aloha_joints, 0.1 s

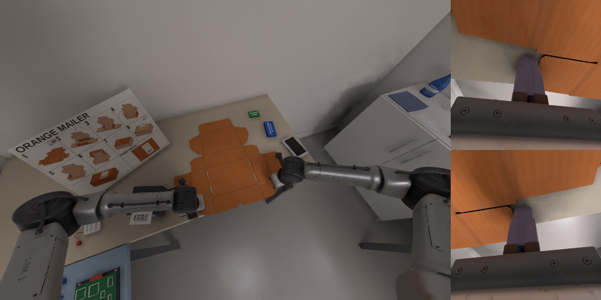R joints 64 59 -98 118 63 -71 58, 391 -278 12, 0 0 -100, 12 -99 0, 0. L joints 66 34 -103 121 58 -79 100, 345 101 12, 0 0 -100, 12 -99 0, 0. Torso joints 477. Base. Head -9 60. Camera 226 -10 680, 49 -8 -87, -16 -99 0
[1.145, 0.589, -1.801, 2.118, 1.016, -1.384, 1.746, 0.00, 1.121, 1.029, -1.708, 2.059, 1.098, -1.236, 1.009, 0.00, 0.477, 0.000, 0.000, 0.000, -0.158, 1.049]

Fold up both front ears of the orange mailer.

[1.138, 0.569, -1.799, 2.105, 1.011, -1.383, 1.755, 0.00, 1.116, 1.017, -1.707, 2.063, 1.093, -1.237, 1.025, 0.01, 0.476, 0.000, 0.000, 0.000, -0.158, 1.049]
